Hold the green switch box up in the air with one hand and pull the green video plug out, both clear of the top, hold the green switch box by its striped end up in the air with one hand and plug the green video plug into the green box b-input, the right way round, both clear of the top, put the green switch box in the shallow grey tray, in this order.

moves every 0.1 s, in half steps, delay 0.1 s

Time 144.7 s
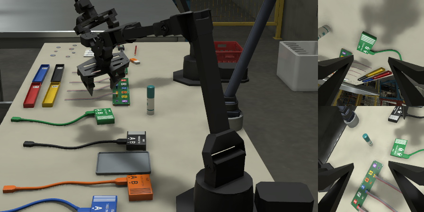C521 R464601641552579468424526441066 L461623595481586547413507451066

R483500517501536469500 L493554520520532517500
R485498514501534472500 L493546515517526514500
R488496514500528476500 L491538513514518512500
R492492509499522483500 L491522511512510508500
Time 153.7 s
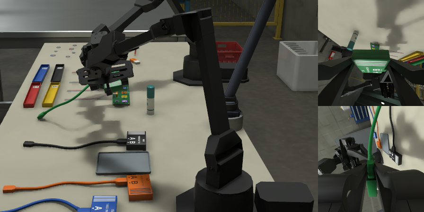C521 R456614600523509403519597514010 L471618592513562578401515505055

R492490472 L516470522507502501500
hold
R506488478
hold
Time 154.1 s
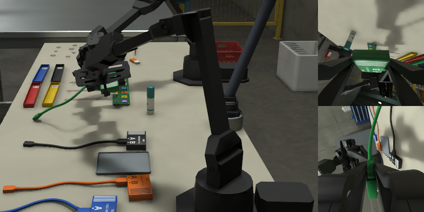C521 R454614599522510403518597514010 L469619590511562578401515501055

hold
hold
hold
hold
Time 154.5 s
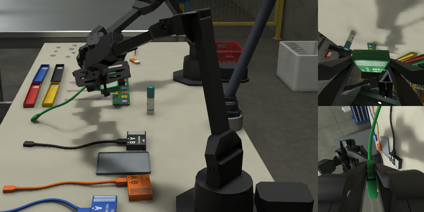C521 R454614599522510403518597514010 L469619590511562578401515501055

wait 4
R480476504496506505500 L545468531509512502500
R455468524495514506500 L563466531507518501500
R437466538495518506500 L580466535507524501500
R425466546495522506500 L599464541507530501500
R417466553 L614464546508534499500
R412466559493524508500 L625464548508538499500
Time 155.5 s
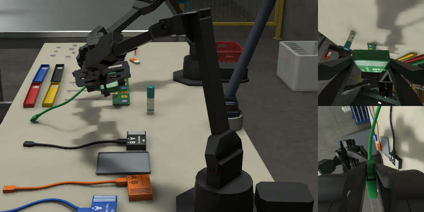C521 R454614599522510403518597514010 L469619590511562578401515501055

R408466560 L630462549507540501500
R411464560 L622462548507538501500
R457466531492510506500 L558462521507518504500
L511464502509506505500
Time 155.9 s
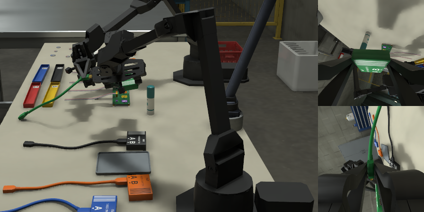C521 R443614607512509401519598512010 L486618597526561575403518519055

R505468494492496506500 L504464501508504507500
L504464501508504507500
R507470495492496506500 L506462502
L506462502508504507500
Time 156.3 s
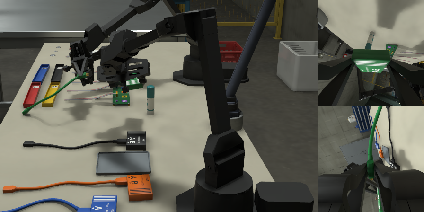C521 R442613608512508401519598510010 L487618597528561574404517522055

R500474497
R494478498497502503500 L503464505
R490478496497504503500 L500466506507500504500
R487478497497506503500 L498466506507498504500
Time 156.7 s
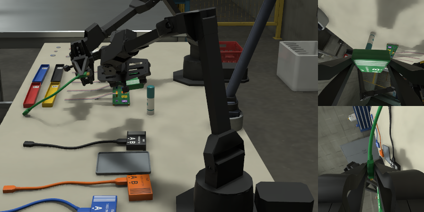C521 R443613608513507401518598510010 L488618597528561574404517523055

R486478498499506502500 L495466506507496504500
R487478497 L491468508507494504500
R495480490496502502500 L479468500506490502500
R503480481495496503500 L464468493506486502500
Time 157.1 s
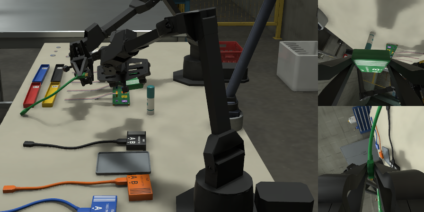C521 R441614608510509401519598510010 L487618597527561574404516522055

R512484471495492503500 L443470483505482504500
R521484460495488503500 L426474475506476505500
R529484451495484503500 L419474472506474505500
R531484450495484503500 L419476472506474505500
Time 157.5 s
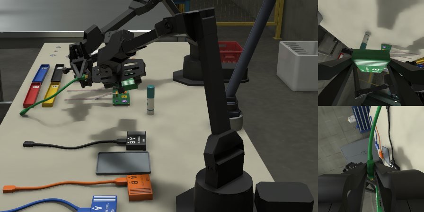C521 R442615605512508401519598510010 L482618595522562576402516515055

R527482454495486503500 L430476477505478504500
R520480465495488503500 L445478484505482504500
L464478493
R505476485 L477478499
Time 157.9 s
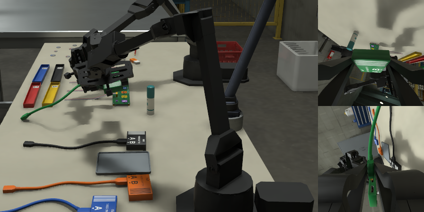C521 R446616599519508402519598511010 L471618590512562578401515503055

hold
R501476493496498505500
hold
hold
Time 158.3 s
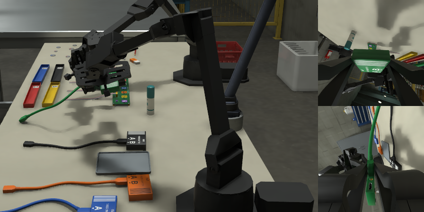C521 R447616598521507402518598511010 L470618590511562578401515501055

hold
hold
hold
hold
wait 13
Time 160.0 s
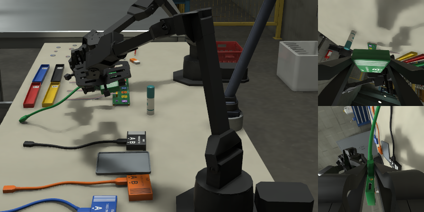C521 R447616598521507402518598511010 L469618590510562578401515501055

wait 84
R501472493
R505460488496498507500
R511450481496498510500
R518446470498498511500
R524442463498496511500
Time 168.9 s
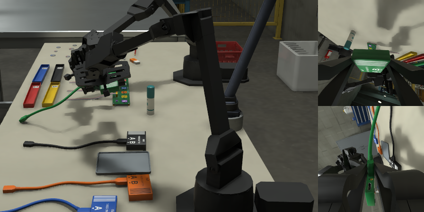C521 R447617598521508403518598512010 L469618590510562578401515501055

R524438463498494511500
R522436469
R514438478
hold
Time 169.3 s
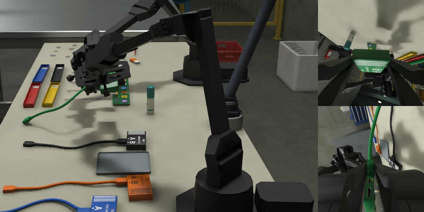C521 R450617593523511403517597515010 L469618590510562578401515501055

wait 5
R501440496
hold
hold
hold
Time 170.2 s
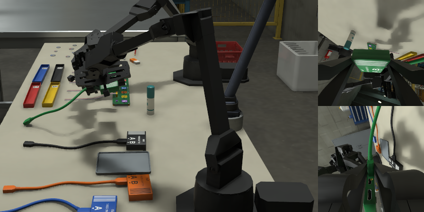C521 R451616592523512403516597516010 L469618590510562578401515501055

hold
hold
hold
hold
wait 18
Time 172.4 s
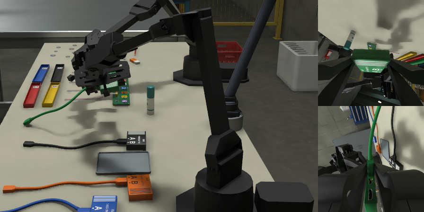C521 R451616592523512403516597516010 L469618590510562578401515501055

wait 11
R501444496
hold
hold
hold
hold
hold
hold
hold
hold
hold
R502454494493500505500 L492476501
R504460493495500503500 L491476498505498504500
R504462493493498502500 L491476495
R507462492
R508462491493498502500 L491476495503498505500
L491476498
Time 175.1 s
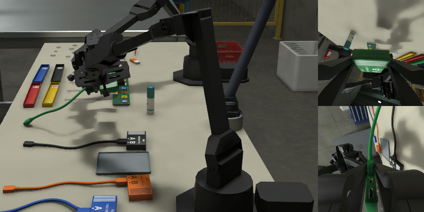C521 R451616592524511403517597515010 L469619590510562578401515501055

hold
L493474499
R504464493
hold
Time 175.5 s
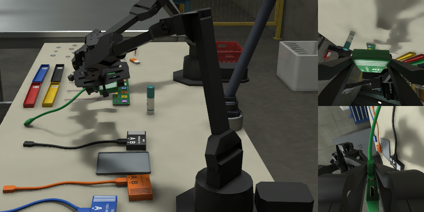C521 R452616592524511404517597515010 L468619589510562578401514501055

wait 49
R505462494495498506500 L492472501506498502500
R511462491 L487474499506496502500
R516462488495496506500 L480474496506494502500
R527460481495492506500 L469474489506490505500
R535460478495490506500 L462474486506488505500
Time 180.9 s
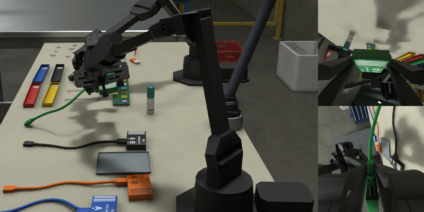C521 R452616591524511404517597515010 L468619589510562578401514501055

R538460475 L461474484
L461474484
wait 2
R556458466495484506500 L443476474505484507500
R575456456495480506500 L427476465505478507500
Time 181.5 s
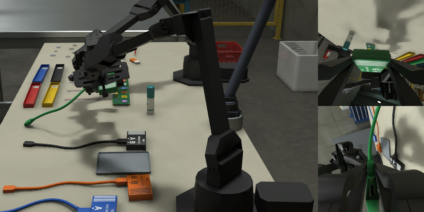C521 R452616591524511404517597515010 L468619589509562578401514500055

R591456450495476506500 L408478457506472508500
R606454442495472506500 L391478448505468510500
R617454435495470506500 L382478440505464510500
R627454430495468506500 L378476436503462508500
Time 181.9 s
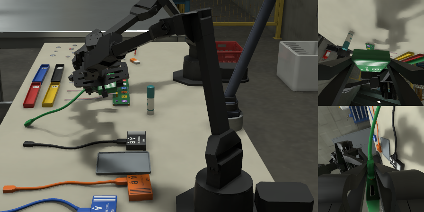C521 R452616591525511404517597516010 L467619589508562578401514499055

R631454428493466508500 L375476434505462507500
R634454428 L372476434505460507500
R635454427 L369476431
R634454425 L366476429506458508500
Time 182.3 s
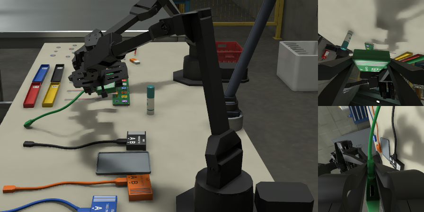C521 R452616591524511404517597516010 L467619589508562578401514498055

R634456425495468506500 L364476427
R632456424 L362478427506456508500
R631456423495468506500
R631458423496468507500 L363478426505456507500
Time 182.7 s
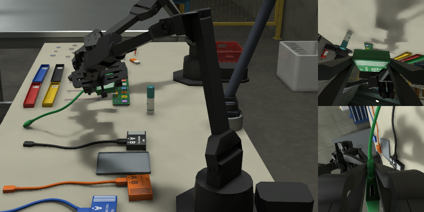C521 R452616591523512403517597516010 L466619589507562578401514497055

hold
R627456427495468506500 L370478430505460507500
R600456443493474508500 L403478447505472507500
R565456461493482508500 L438476467506484505500
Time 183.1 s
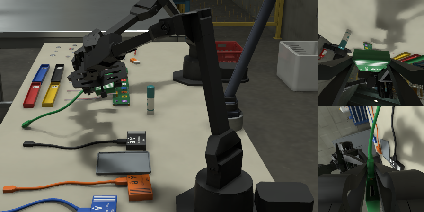C521 R451616591522512403517597516010 L466619589506562578401515496055

R534456482492490506500 L475476486505496504500
R504458501493500505500 L506476502506504502500
R483458514493504505500 L526474512506510502500
R466460524495510506500 L540474518506514502500
R461458524 L543472521
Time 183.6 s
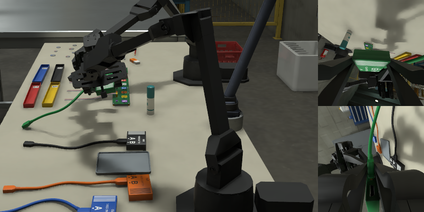C521 R452616591523512403518597516010 L466619589507562578401515497055

R462458523 L538472520
R477458514493506508500 L525474514504508501500
R492456503493502508500 L510474506505504504500
R493456502 L507474504505502504500
R494456500
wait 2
R512458486495498506500 L474474490506490502500
R532458472495496506500 L444476476506478502500
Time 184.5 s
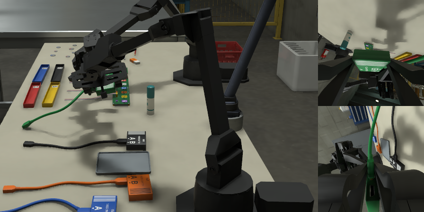C521 R452616591523512403518597516010 L467619588507562578401515497055

R555456458495490506500 L419476462507470504500
R581456446495482506500 L399476449506464505500
R602454438495476506500 L384476439506462505500
R617452432495470506500 L370476430505458507500
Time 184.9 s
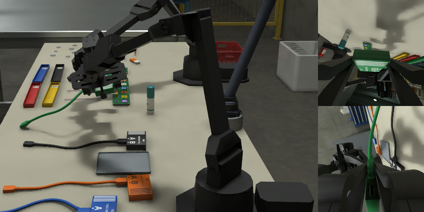C521 R450616591520512403518597516010 L465619588505561579401515494055

R625452429 L363478426505456507500
R630452427495468506500 L358478422505454507500
R629454424 L358478422
L357478421505454507500
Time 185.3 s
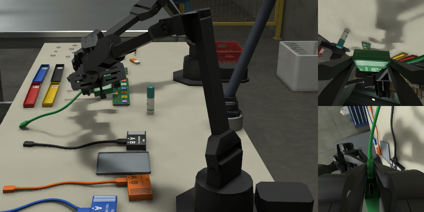C521 R450616590520513403518597516010 L464620588503561579402516492055

R629452424 L355478419
R629452424495468506500 L354478418
R628454423 L354478418
R628454423495468506500 L354478418505454510500
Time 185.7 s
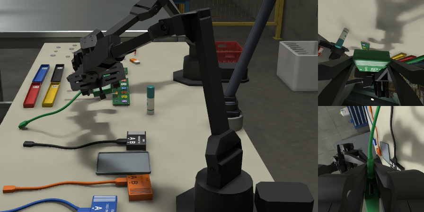C521 R450617591519513403519597517010 L464620588503561579402516491055

R498468499496500505500 L496478505505500504500
hold
hold
hold
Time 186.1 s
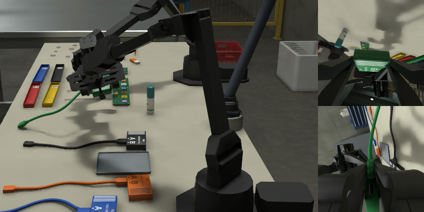C521 R449617591518513403519597517010 L464620588502561579402516490055

L500478503
R503466497 L499476502
R523462486493494505500 L476474487505492504500
R550454470492486506500 L447470470506482505500
R574452458492480506500 L423470454505474507500
R597450446492474506500 L399472439505468507500
R610450437493472508500 L383474430505462510500
R621448431493468508500 L370474424505458510500
R627450427 L363476420505456510500
R628450426 L360476418503456508500
R629450424 L360476418505454507500
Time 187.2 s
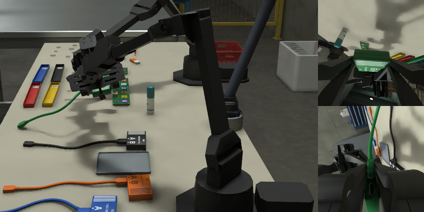C521 R449617591518514403519597517010 L463620588502561579402516490055

R629450424493468508500 L360476418
R628450423
R628450423493470508500 L358474416505454507500
R631450423493468508500 L360474418
R632448424 L365474420505458507500
